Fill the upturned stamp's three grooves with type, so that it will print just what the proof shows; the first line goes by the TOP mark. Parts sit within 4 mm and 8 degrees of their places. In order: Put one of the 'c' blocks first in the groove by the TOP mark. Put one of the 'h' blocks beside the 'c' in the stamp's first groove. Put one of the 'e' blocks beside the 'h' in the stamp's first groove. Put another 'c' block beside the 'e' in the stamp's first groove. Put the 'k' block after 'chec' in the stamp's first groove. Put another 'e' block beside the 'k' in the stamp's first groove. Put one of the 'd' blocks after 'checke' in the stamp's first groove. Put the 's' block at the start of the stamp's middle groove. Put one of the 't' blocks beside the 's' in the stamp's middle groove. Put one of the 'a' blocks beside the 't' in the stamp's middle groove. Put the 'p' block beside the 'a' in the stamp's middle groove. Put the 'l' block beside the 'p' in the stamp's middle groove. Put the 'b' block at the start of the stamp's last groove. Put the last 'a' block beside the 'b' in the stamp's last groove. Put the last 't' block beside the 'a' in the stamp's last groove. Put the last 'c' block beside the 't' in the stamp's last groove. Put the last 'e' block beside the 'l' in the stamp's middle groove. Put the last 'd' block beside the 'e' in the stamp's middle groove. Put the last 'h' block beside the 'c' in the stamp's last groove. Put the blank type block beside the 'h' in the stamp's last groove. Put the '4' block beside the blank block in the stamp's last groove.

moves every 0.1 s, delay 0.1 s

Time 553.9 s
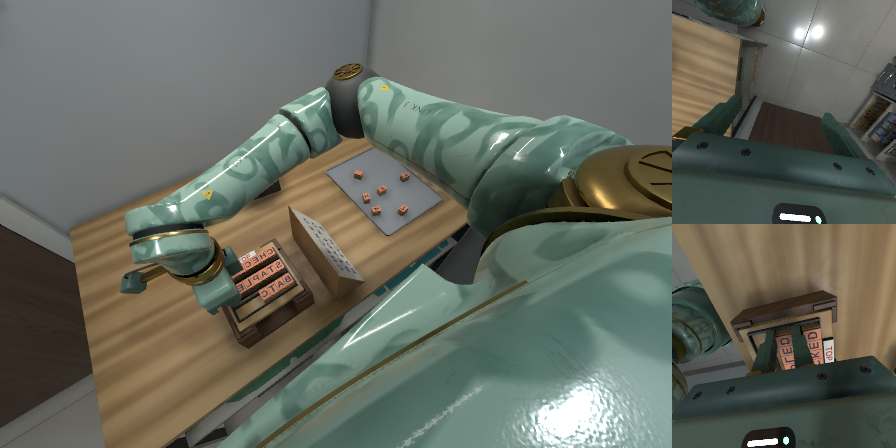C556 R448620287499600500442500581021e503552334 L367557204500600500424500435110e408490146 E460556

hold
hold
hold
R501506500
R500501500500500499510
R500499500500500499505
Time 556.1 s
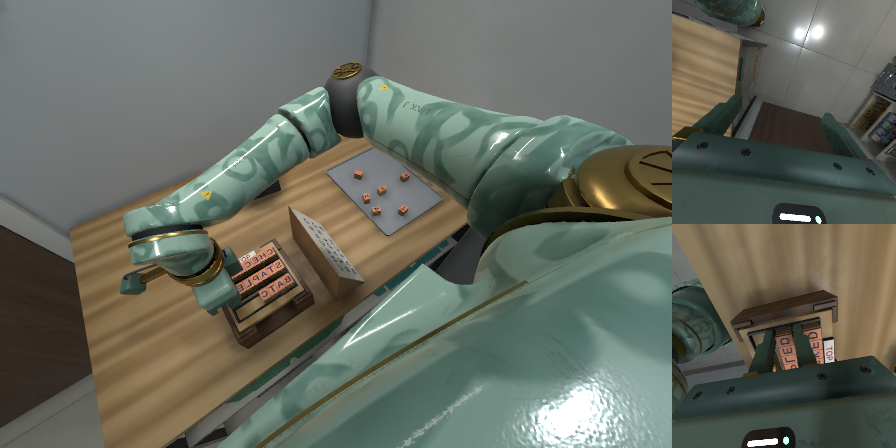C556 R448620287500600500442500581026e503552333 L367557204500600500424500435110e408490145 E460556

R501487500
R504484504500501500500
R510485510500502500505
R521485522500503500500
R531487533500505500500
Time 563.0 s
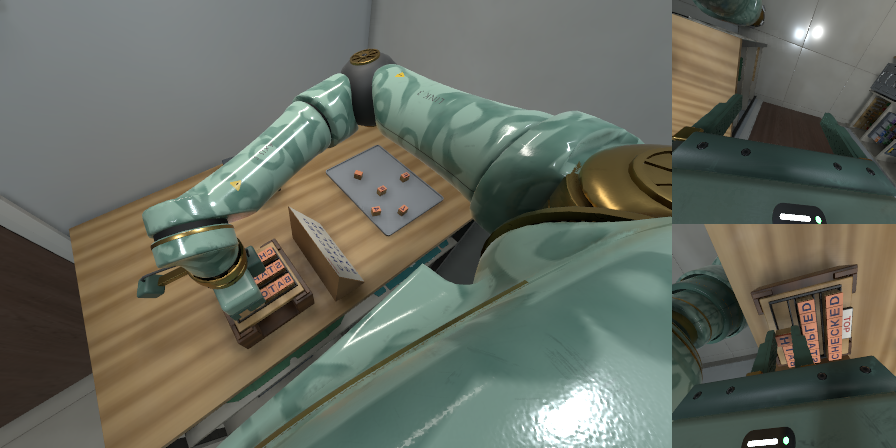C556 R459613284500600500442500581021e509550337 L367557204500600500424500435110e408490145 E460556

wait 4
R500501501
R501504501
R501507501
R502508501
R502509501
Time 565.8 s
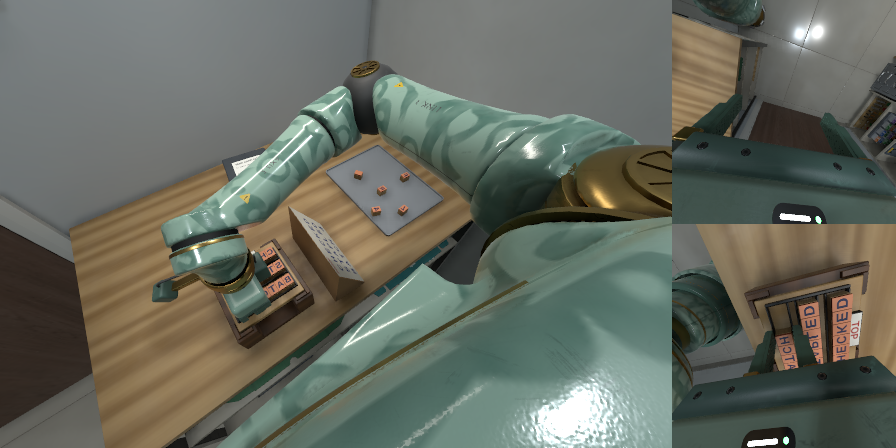C556 R460620284500600500441500581026e510553337 L367557204500600500424500435110e408490145 E460556

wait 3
R500494500
R500487501
R503484505500499500500
R507484511500498500505
R514486525500496500500
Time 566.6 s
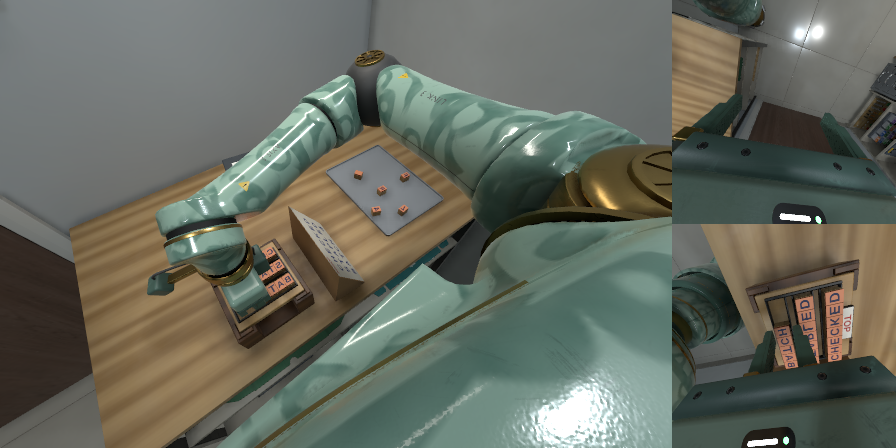C556 R461615286500600500441500580026e511550338 L367557204500600500424500435110e408490146 E460556

R521488539500494500500
R527490547500492500500
R529491550500492500500
R528494552500492500500
R528498551500492500500
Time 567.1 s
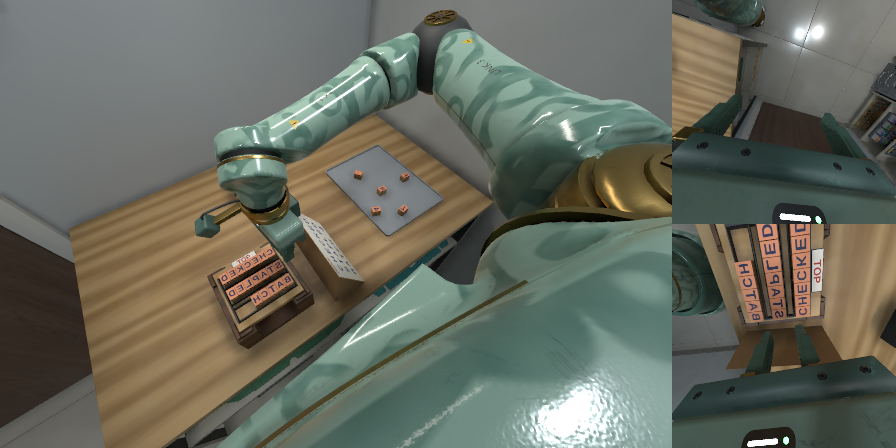C556 R473609308499600500431500573031e532542345 L367557204500600500424500435110e408490145 E460556

R528500551500492500500
R528500552501492499500
R529500552501492499500
R528501552500492500500
R528507552500492500500
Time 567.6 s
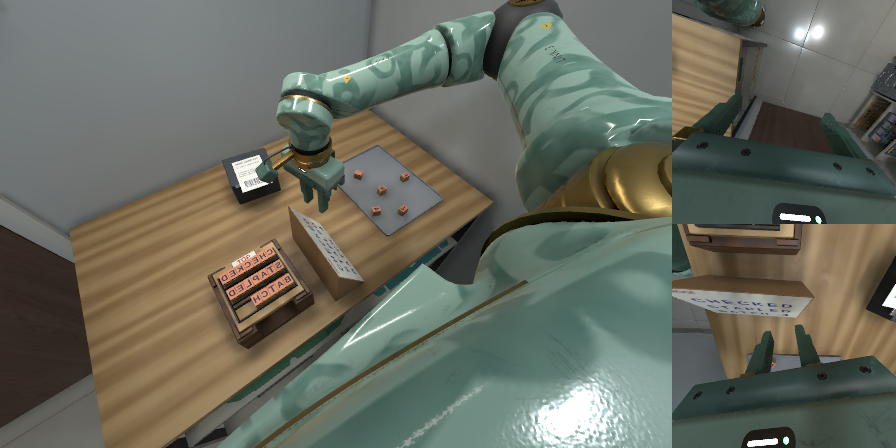C556 R487609336500600500421500562031e556538345 L367557204500600500424500435110e408490145 E460556

R528513551501491500500
R529517552501491500500
R529519552501492500500
R528520551501492499500
R527521549501492499500
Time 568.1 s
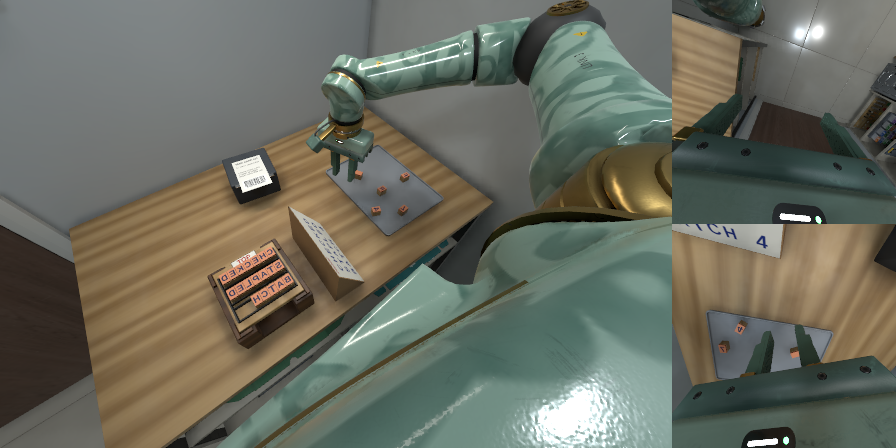C556 R502617363499600499413500549031e568539342 L367557204500600500424500435110e408490145 E460556

R524522543501493500500
R519523535501494500500
R512524523
R505524512501498500500
R501516504
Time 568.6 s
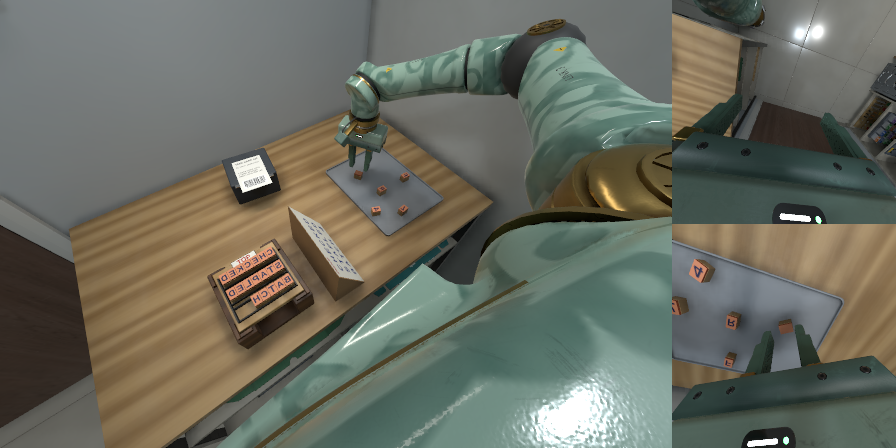C556 R512629382500600499409500540031e567544343 L367557204500600500424500435110e408490145 E460556

hold
hold
R500500499
hold
hold
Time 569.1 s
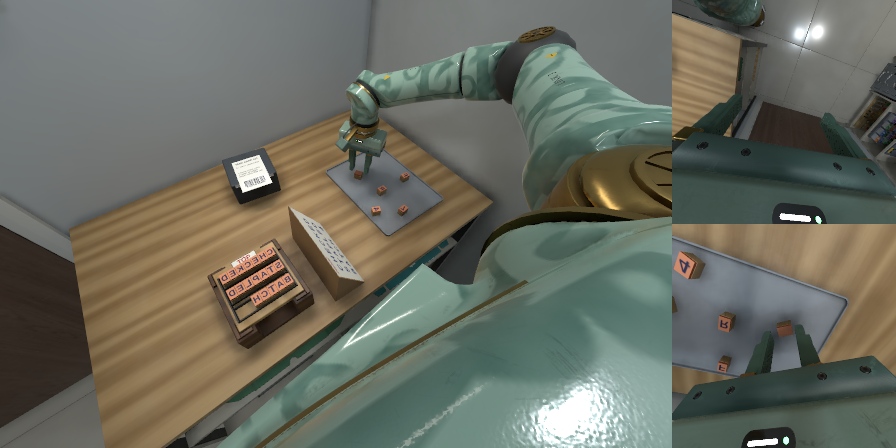C556 R512632382500600500408500540031e565546343 L367557204500600500424500435110e408490145 E460556

R499503499
R498507499
R498510499
R500510499
R501508500
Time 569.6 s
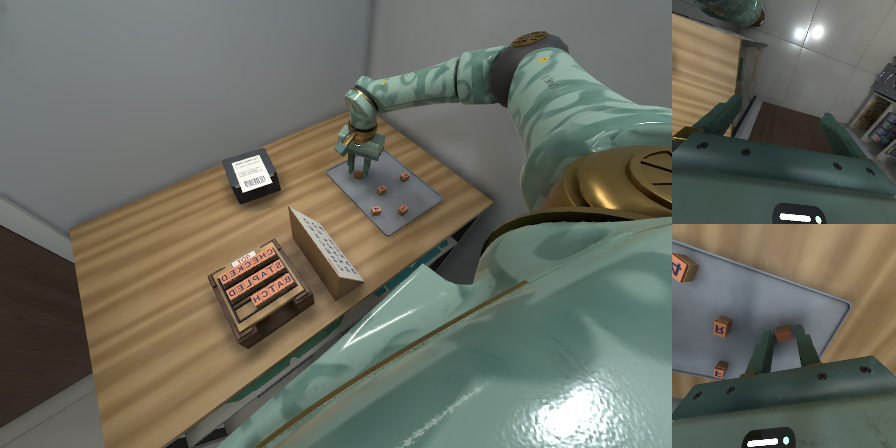C556 R512635382500600500408500540031e564547343 L367557204500600500424500435110e408490145 E460556

R500505500
R500503500500499500500
hold
hold
R500499499500500500469
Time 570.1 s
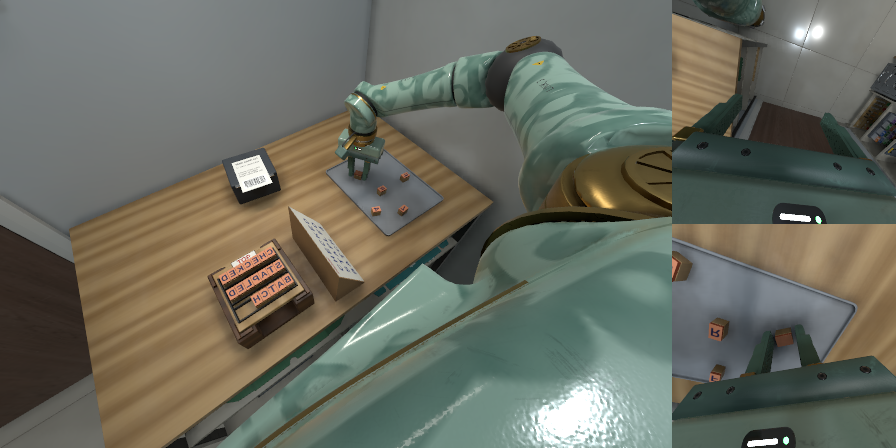C556 R512638382500600500408500539031e563548343 L367557204500600500424500435110e408490145 E460556

hold
hold
R500500500
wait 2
R500492500
R500483499
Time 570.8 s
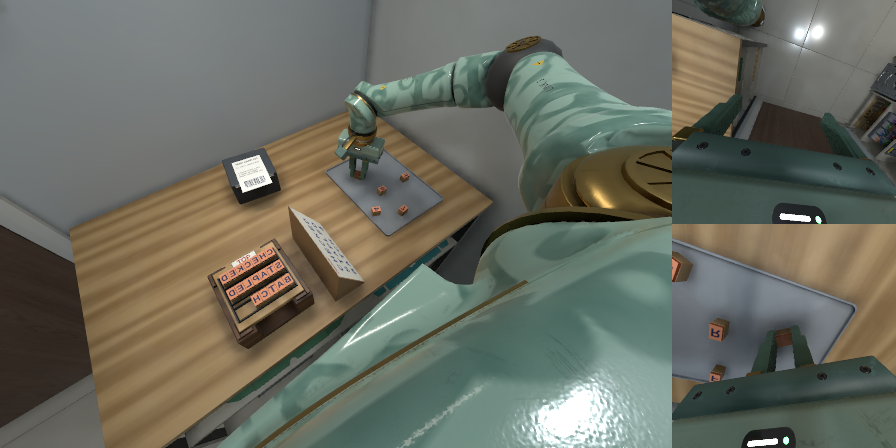C556 R512637382500600500408500539021e563548343 L367557204500600500424500435110e408490145 E460556

R498475494500501500500
R494472487500502500500
R485471473500504500500
R477471460499506500500
R472473451499508500500
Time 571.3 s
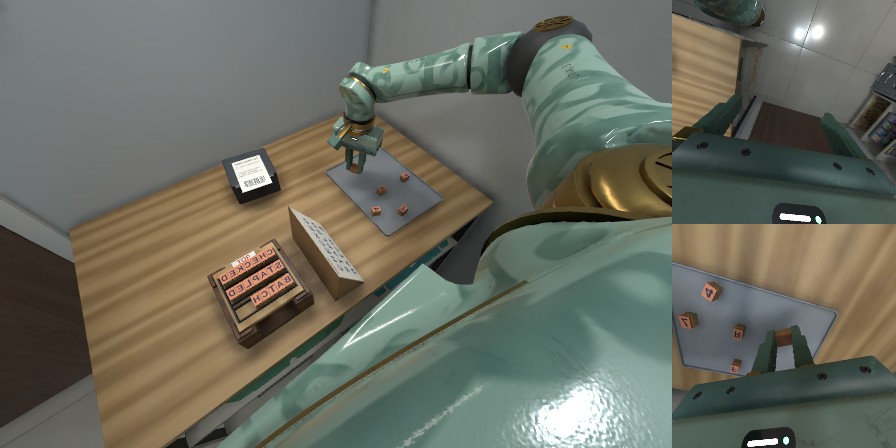C556 R507624374500600501410499543021e568543342 L367557204500600500424500435110e408490145 E460556

R470474448499508500500
R469475446499508500500e488490504
R470476446499508500500
R470478446499509500500
R470480447499509500500
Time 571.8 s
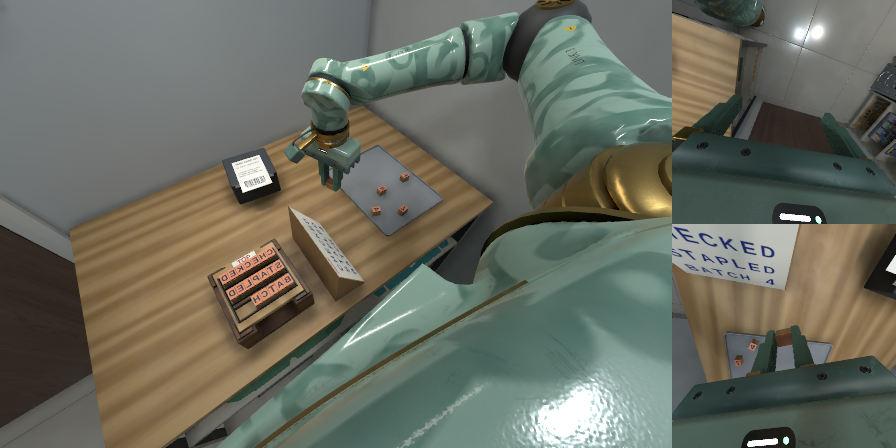C556 R492611346500600500417500556021e564538344 L367557204500600500424500435110e408490145 E460556

R469487446499508500500
R470495446500508500500
R469500446500508500500
R470501446499508500500
R470502447499508500500
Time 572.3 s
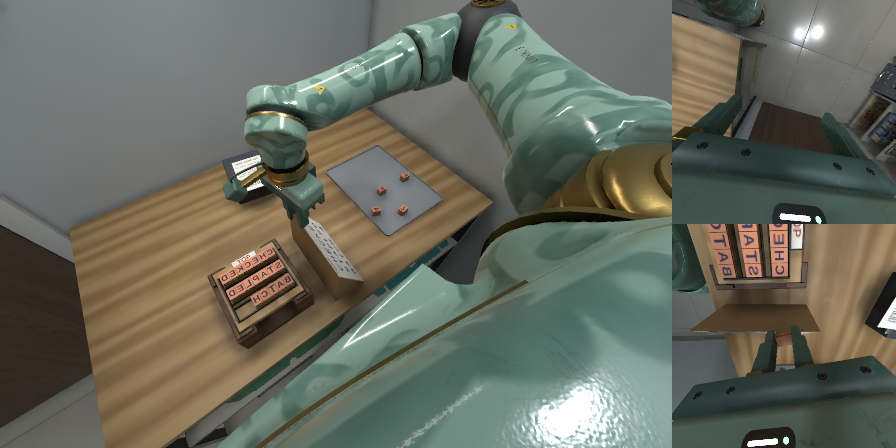C556 R476606318500600501427500568021e545538346 L367557204500600500424500435110e408490145 E460556

R471504447499508500500
R470506447500508501500
R471507449500508501500
R474507455500507501500
R480508464499506500500
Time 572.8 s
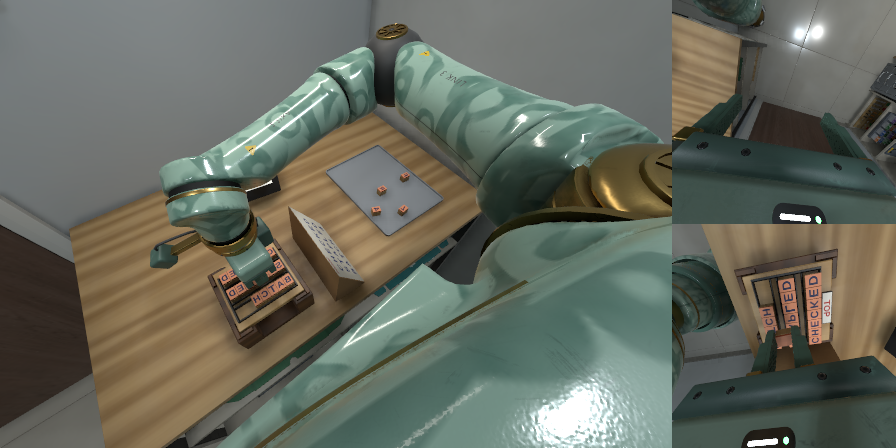C556 R461609291500600501437500578021e516544341 L367557204500600500424500435110e408490146 E460556

R487509477499504500500
R494510488
R498507496500501501500
R500503499
hold
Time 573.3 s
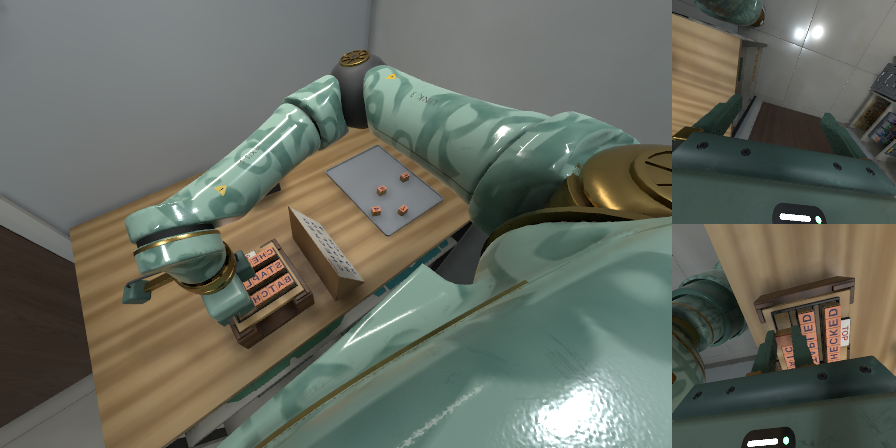C556 R456613282500600500442500581021e505549335 L367557204500600500424500435110e408490145 E460556

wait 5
R500501500
R500504500500499500500
R501507500
R502508500
R502508501
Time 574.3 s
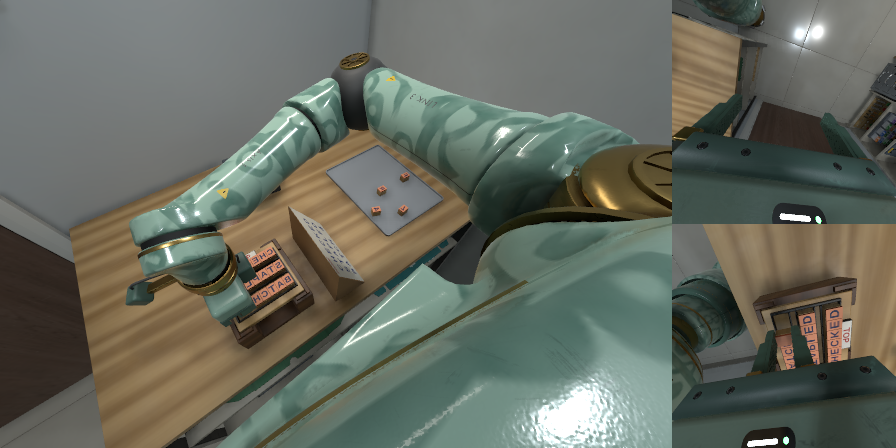C556 R456615282500600500441500581021e505550335 L367557204500600500424500435110e408490145 E460556

R502508501
R502509501
R501509500
R501511500
R501513500
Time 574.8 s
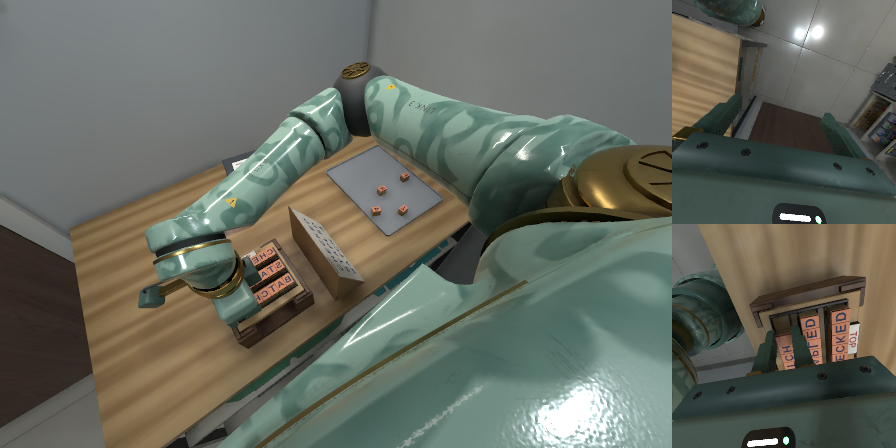C556 R457619282500600500441500581021e506553335 L367557204500600500424500435110e408490146 E460556

R501511501
hold
hold
hold
R501506500
R500501500500500500510
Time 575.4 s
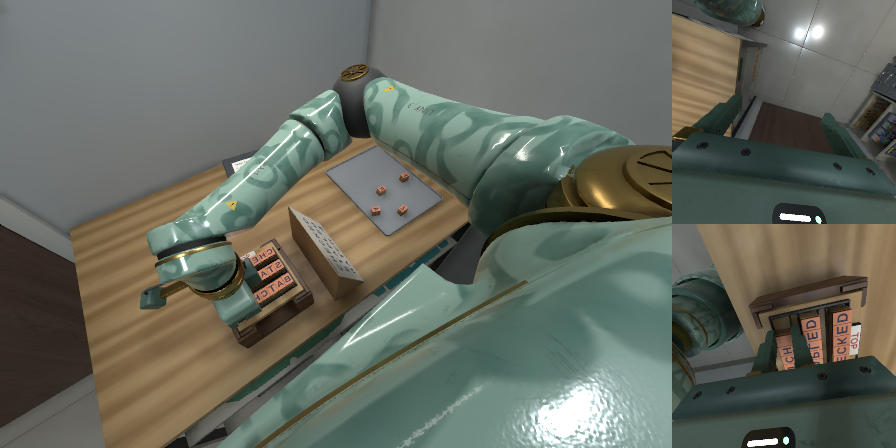C556 R456620282500600500441500581021e506553335 L366557204500600500424500435110e407490146 E460556

R500500500500500500505
hold
R500499500
hold
hold
hold
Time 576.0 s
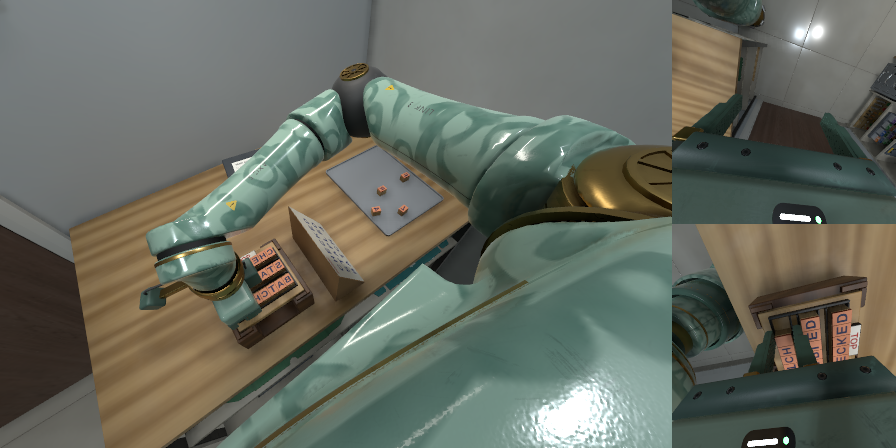C556 R457620282500600500441500581026e506553335 L367557204500600500424500435110e408490145 E460556

R501493500
R501487500500501500500
R504484504500504500500
R511484510500509499505
R523486523500519500500
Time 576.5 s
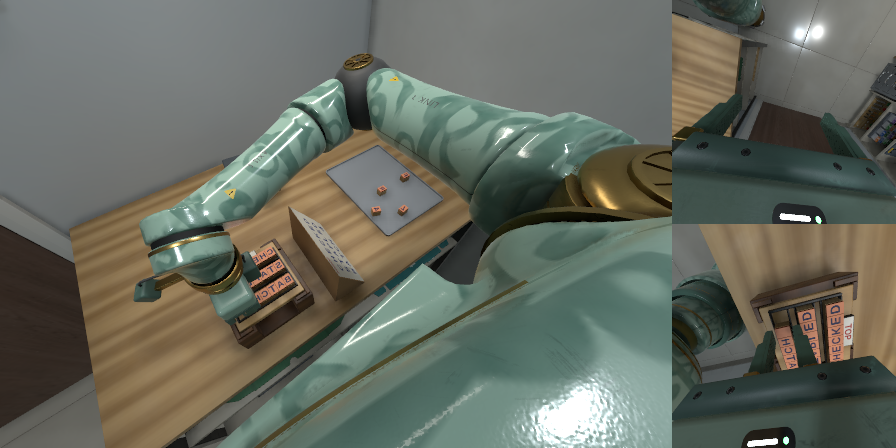C556 R458615283500600500444500583027e507551336 L367557204500600500424500435110e408490146 E460556

R535488536500530500500
R542490543500536500500
R546491546500539499500
R546495547500540499500
R546499546500539499500
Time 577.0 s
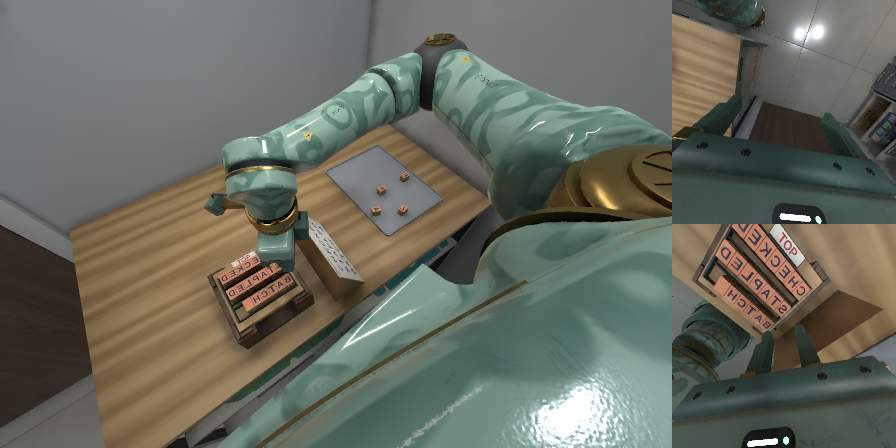C556 R477609304499600500499500600031e533548345 L367557204500600500424500435110e408490145 E460556

R547500547500540499500
R547501547500540499500
R547509547500540499500
R546518547501540500500
R545523547501539499500
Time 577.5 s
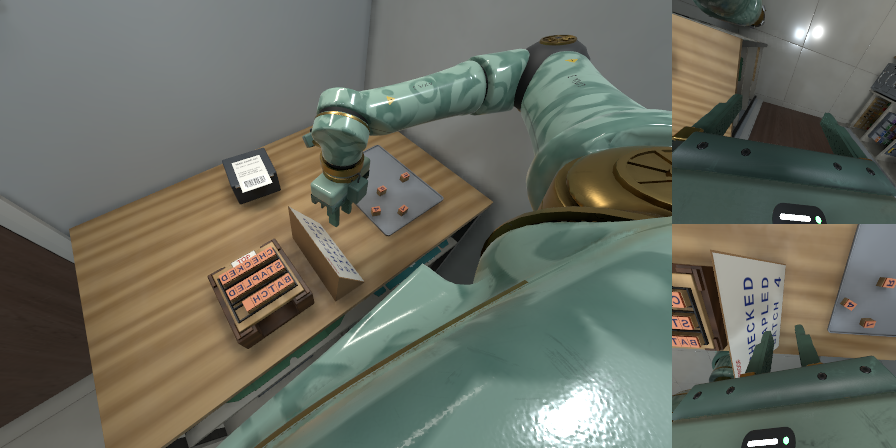C556 R501612329500600499566501575031e570547341 L367557204500600500424500435110e408490145 E460556

R544525546501537499500
R539527540501533500500
R532528532501527500500
R521529521500518500500
R511528511500509500500
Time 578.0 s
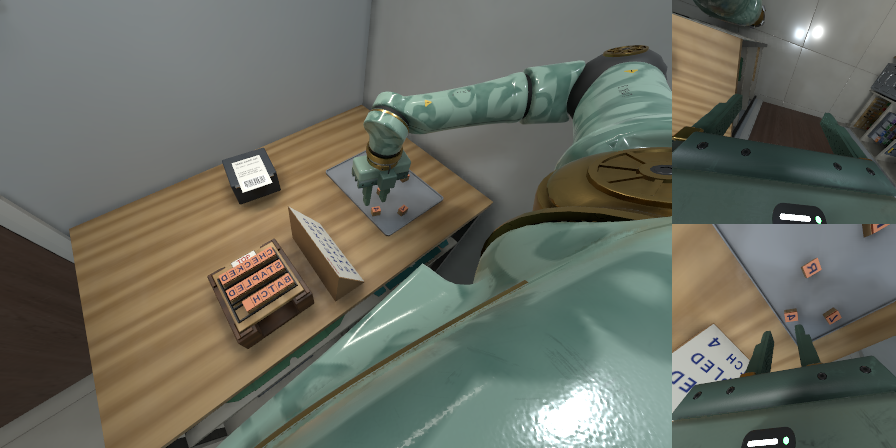C556 R520626349500600500597500526031e587547333 L367557204500600500424500435110e407490145 E460556

R504519504
R501508501501501499500
hold
hold
hold
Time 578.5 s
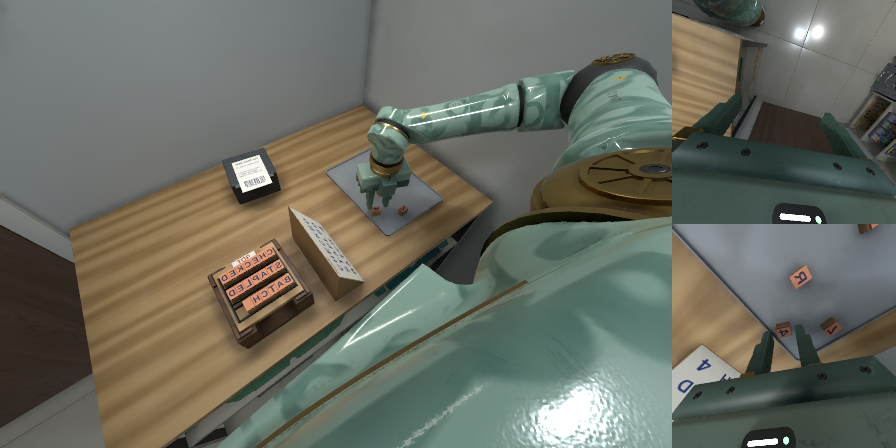C556 R522632351500600500598500520031e587549332 L367557204500600500424500435110e408490145 E460556

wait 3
R499503499500499501500
R499507499
R500510500
R501510500
R500508500
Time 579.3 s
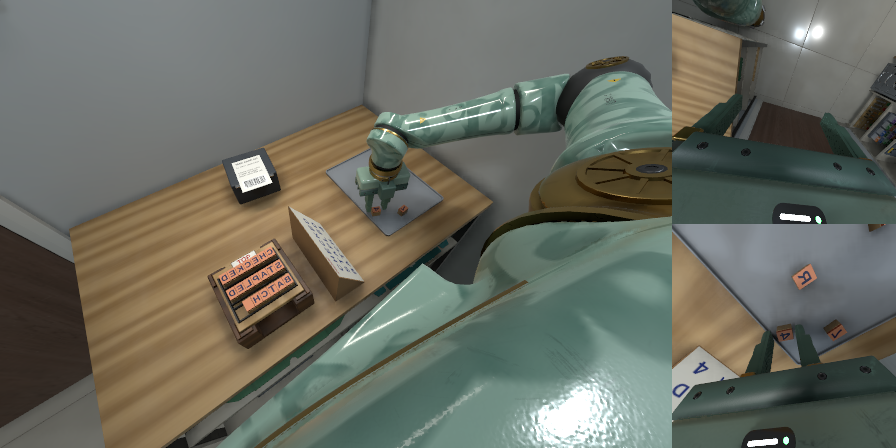C556 R522635351500600500598500521031e586550333 L367557204500600500424500435110e408490145 E460556

R500506500
hold
hold
hold
R500500499500500500469
hold
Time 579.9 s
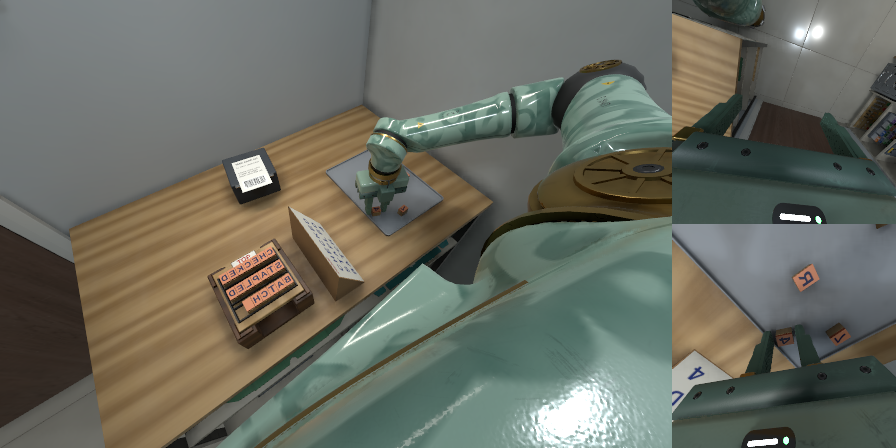C556 R522638351500600500598500521031e586551333 L367557204500600500424500435110e408490145 E460556

hold
hold
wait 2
R500492500
R500483499500499500500
R496473496500497500500
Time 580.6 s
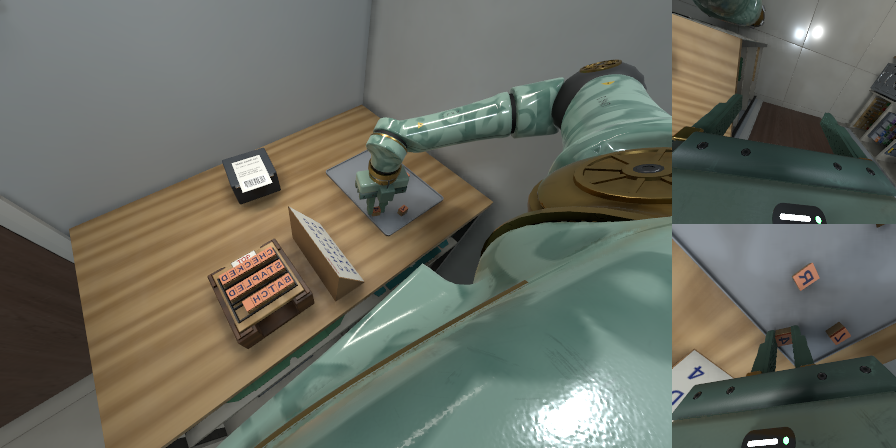C556 R522637351500600500598500521021e586551333 L367557204500600500424500435110e408490145 E460556

R491467491500492500500
R479465479500483499500
R468466467500474499500
R461468460499469500500e473499516
R459469458499467500500
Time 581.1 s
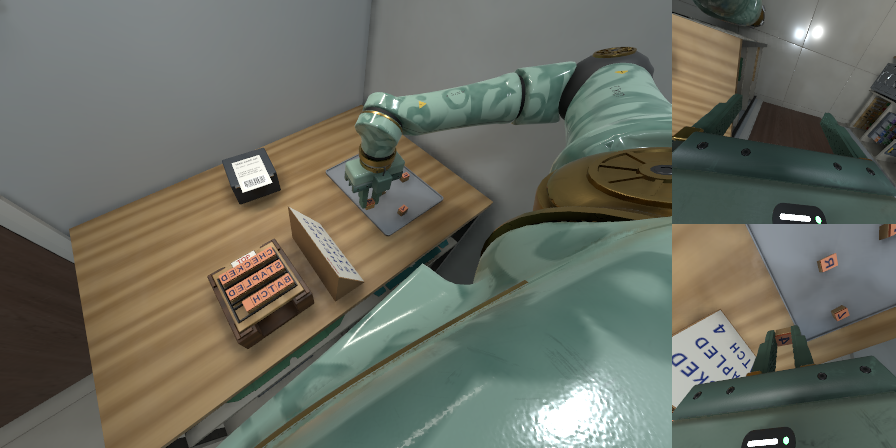C556 R513620342500600501590500544021e584548334 L367557204500600500424500435110e407490145 E460556

R459470457499466500500
R459474457499466500500
R459485458499466500500
R458495458500466500500
R458499457500466500500
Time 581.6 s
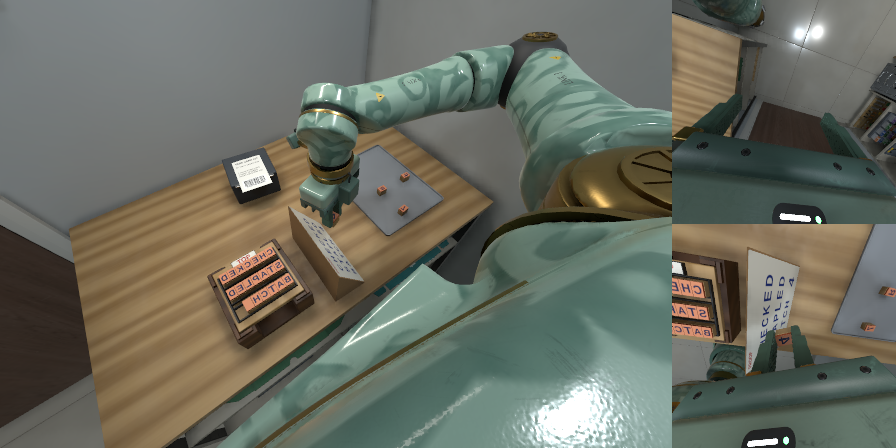C556 R492606320500600500548500588021e561547344 L367557204499600500424500435110e408490146 E460556

R458500457499466501500
R458502457499466501500
R458504457499466501500
R458506457499466501500
R459507459500467501500
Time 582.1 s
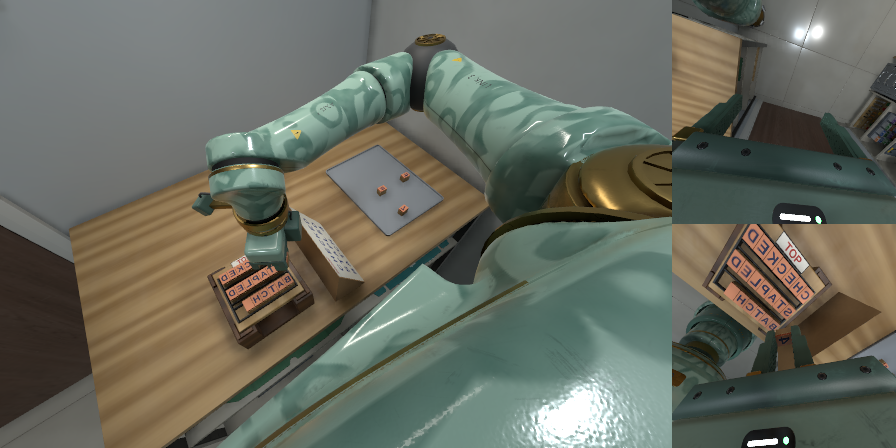C556 R470607297501600500487500599021e526548343 L367557204499600500424499435110e408490145 E460556

R465507465500471501500
R471508471499477501500
R481509481499485501500
R490510490500492501500
R497507497
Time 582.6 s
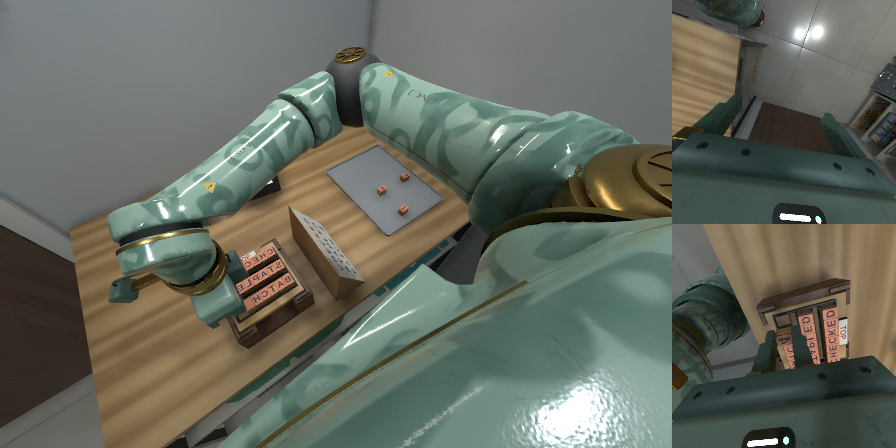C556 R454611280500600500443500582021e503548334 L367557204500600500424500435110e408490146 E460556

hold
hold
hold
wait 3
R501502501
R501504501
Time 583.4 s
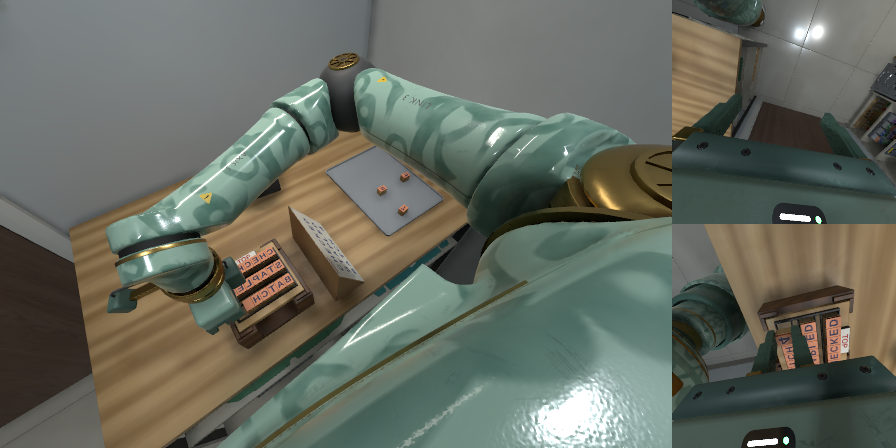C556 R453613279500600500441499581021e502549333 L367557204500600500424500435110e408490145 E460556

R502507501
R502509501
R502509501
R502507501
R502508500
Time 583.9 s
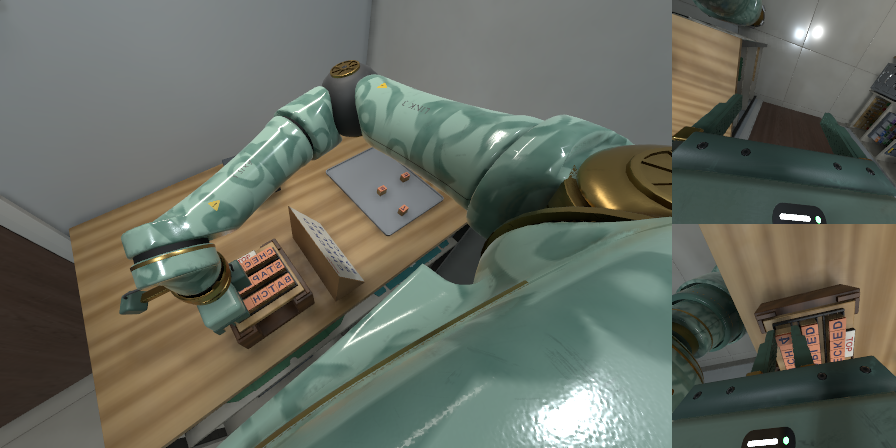C556 R454617280500600500442499581021e503551333 L367557204500600500424500435110e408490145 E460556

R502510500
R502511501500500499500
R502512501
R502512501
hold
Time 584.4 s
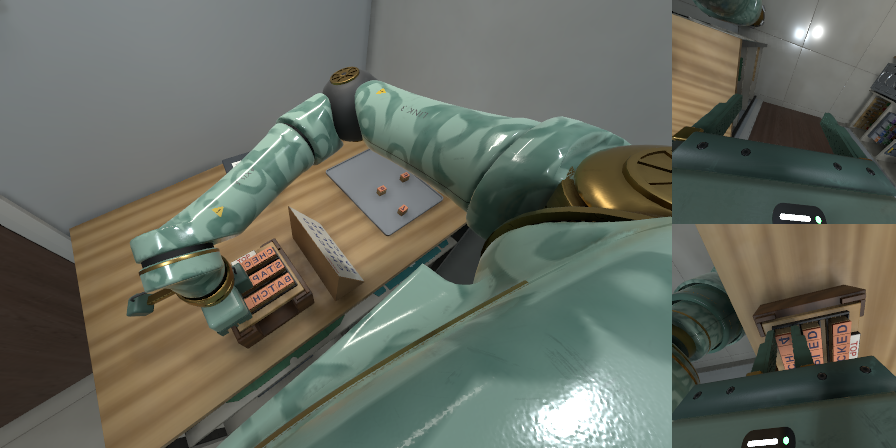C556 R453620280500600500441500581021e502553333 L366557204499600500424500435110e407490146 E460556

hold
R501506501
R501501500500500500510
R501500500500500500505
hold
hold
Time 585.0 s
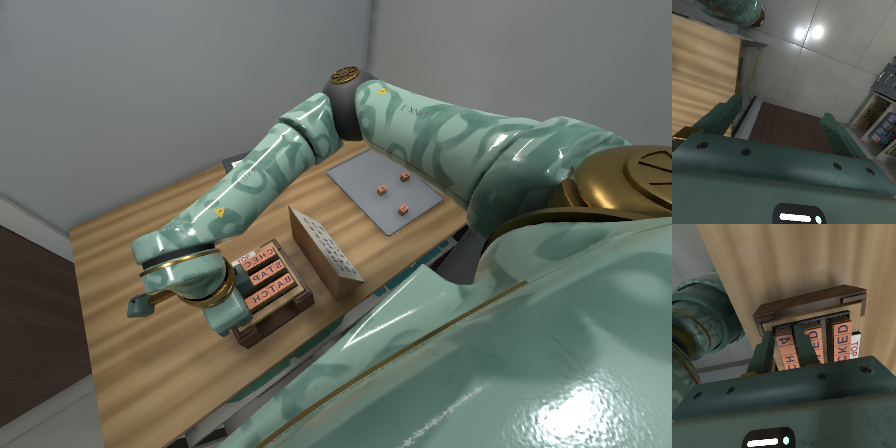C556 R454620280500600500441500581026e503553333 L367557204500600500424500435110e408490145 E460556

R500499500
hold
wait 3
R500493500
R500488500
R501487500
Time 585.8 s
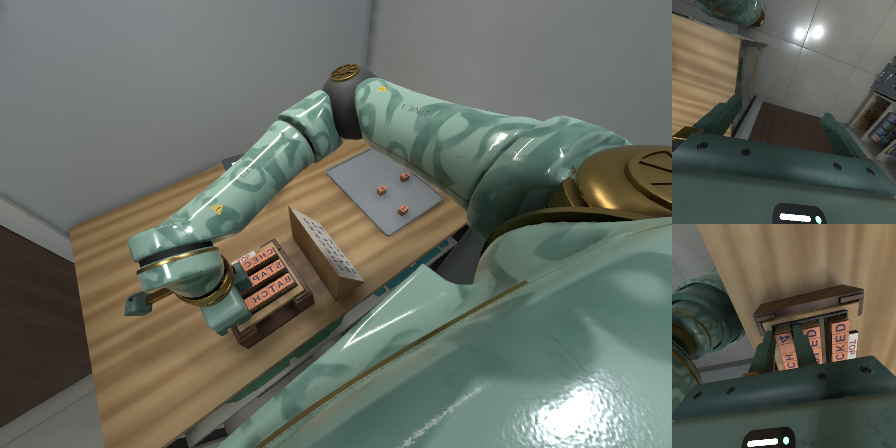C556 R454618280500600500441499581026e503552333 L367557204500600500424500435110e408490145 E460556

R501488500
R502479504
R505468509
R511461518
R515459526500500499540
